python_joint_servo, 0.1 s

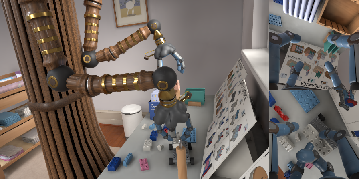R joints 13 2 -16 93 18 -93 81, 579 -136 89, -1 30 -95, 23 -93 -29, 19, tips 0 -65 179, 32 1 182, 0 -26 113, -15 1 180. L joints 45 -20 -30 134 -6 -97 -44, 498 289 257, 31 4 -95, -87 41 -26, 100, tips 0 60 179, 60 0 179, 0 -60 179, -60 0 179. Torso joints 575. Camera 752 -835 526, -40 87 -29, 92 38 -13
right.servo_j([0.219, 0.035, -0.272, 1.624, 0.313, -1.622, 1.410])
right.gripper.move(0.019)
right.move_thumb(0.000, -0.065, 0.179)
right.move_index(0.032, 0.001, 0.182)
right.move_middle(0.000, -0.026, 0.113)
right.move_ring(-0.015, 0.001, 0.180)
left.servo_j([0.783, -0.348, -0.519, 2.335, -0.105, -1.690, -0.770])
left.gripper.move(0.100)
left.move_thumb(0.000, 0.060, 0.179)
left.move_index(0.060, 0.000, 0.179)
left.move_middle(0.000, -0.060, 0.179)
left.move_ring(-0.060, 0.000, 0.179)
torso.move(0.575)

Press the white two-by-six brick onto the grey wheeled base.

right.servo_j([0.224, 0.115, -0.261, 1.517, 0.382, -1.656, 1.399])
right.move_index(0.023, 0.001, 0.179)
right.move_middle(0.000, -0.026, 0.114)
right.move_ring(-0.005, 0.001, 0.175)
left.servo_j([0.783, -0.350, -0.517, 2.337, -0.105, -1.689, -0.772])
left.move_thumb(0.000, 0.059, 0.179)
